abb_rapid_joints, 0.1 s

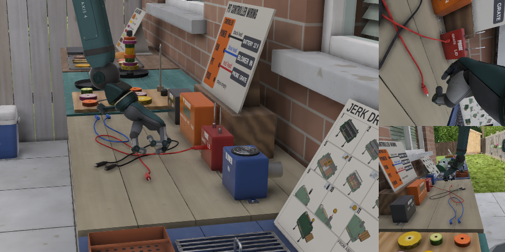R joints 53 63 105 -30 -49, 381 -458 56, -22 -46 -86, 96 -28 -10, 13, tips 17 27 107, 17 66 108, 7 44 74. Torso joints 788. Base. Camera -381 -1611 514, 59 77 -26, 80 -61 1
MoveAbsJ [53.4,62.7,105.4,-29.8,-48.8], vmax, fine, tool0;
g_MoveTo 12.6;
Set_thumb [17.3,27.3,106.6];
Set_index [17.4,66.1,108.0];
Set_middle [6.6,43.6,74.1];
Set_torso [787.7];
Set_base [0.0,0.0,0.0];

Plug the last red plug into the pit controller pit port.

MoveAbsJ [55.4,65.4,105.9,-36.6,-42.5], vmax, fine, tool0;
g_MoveTo 12.9;
Set_thumb [17.6,27.1,106.9];
Set_index [17.5,66.7,108.0];
Set_middle [6.6,43.9,73.5];
